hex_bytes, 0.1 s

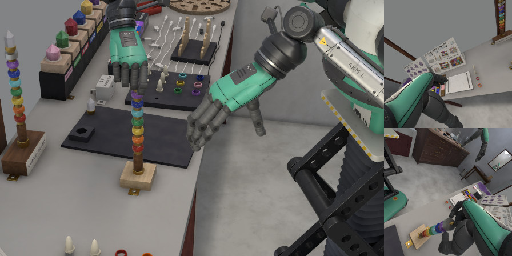R -100 695 1212, -1 100 0, 32 0 -95, 23, tips 17 21 107, 16 73 108, 7 43 74, -10 40 66, -21 39 60. L 79 576 869, 0 100 0, 97 0 23, 96, tips 15 12 123, 21 -106 124, 4 -106 125, -13 -107 122, -28 -104 102. Base. Camera 1751, 2 55 84, 100 -4 0

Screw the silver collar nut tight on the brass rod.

80580480A7EA7F3568C24800800800800800800800800800800800800800800800800800800800800800000800800800800800800800800800800800800800800800800800800
